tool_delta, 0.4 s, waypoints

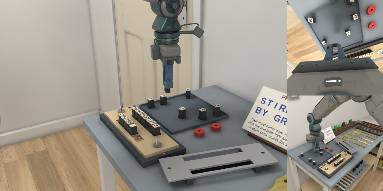R 54 345 892, 0 100 0, 16 0 -99, 14. Base. Camera 440, -2 39 92, 100 5 0

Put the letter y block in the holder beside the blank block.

R444577498499499569486
